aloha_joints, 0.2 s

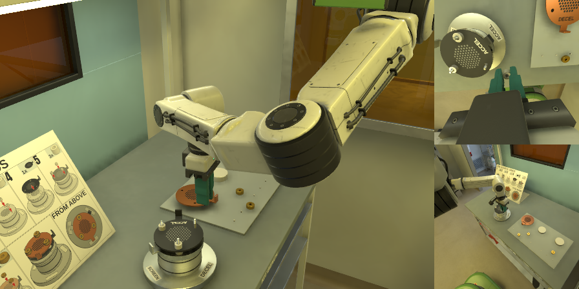R joints -75 70 107 111 -66 -82 -39, 679 88 151, 0 -1 -100, -4 -100 1, 14. Torso joints 551. Base. Camera 397 835 688, 29 -85 -45, -95 -32 0
[-1.308, 1.229, 1.874, 1.938, -1.146, -1.423, -0.677, 0.15, 0.551, 0.000, 0.000, 0.000]

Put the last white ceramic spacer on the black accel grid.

[-1.360, 1.255, 1.879, 1.876, -1.176, -1.384, -0.567, 0.11, 0.549, 0.000, 0.000, 0.000]
